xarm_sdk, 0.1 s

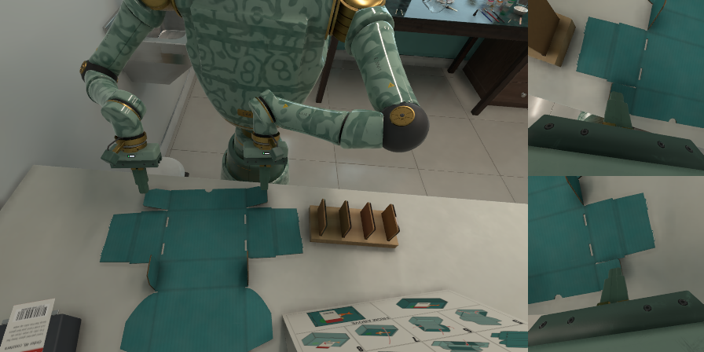R 446 -210 71, 40 11 -91, 27 -96 1, 0. L 359 101 71, 41 10 -91, 26 -96 1, 0. Base. Camera 759 158 682, -57 -8 -82, -21 98 5
right.set_servo_cartesian([446.1, -209.5, 70.6, 179.5, -24.3, 16.2])
right.set_gripper_position(0)
left.set_servo_cartesian([358.8, 101.4, 70.6, 179.4, -24.9, 15.6])
left.set_gripper_position(0)
base.move(0.0, 0.0, 0.0)

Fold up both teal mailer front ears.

right.set_servo_cartesian([450.6, -225.6, 59.0, 179.7, -24.4, 16.1])
left.set_servo_cartesian([354.8, 118.2, 58.8, 179.2, -25.0, 15.7])
base.move(0.2, -0.2, 0.0)
